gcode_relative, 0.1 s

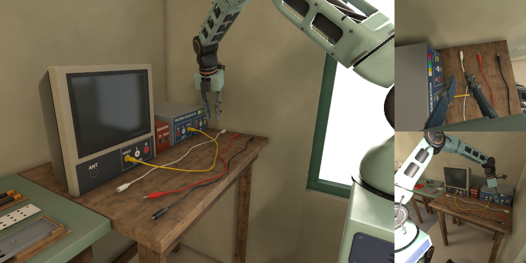R 598 -307 100, 8 -35 -93, -98 -21 -1, 28. Camera 106 510 318, 55 -78 -29, -82 -57 0

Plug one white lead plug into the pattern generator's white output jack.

G91 G1 X0.1 Y-18.2 Z-5.1 A0.0 B0.0 C-3.1 S27.6
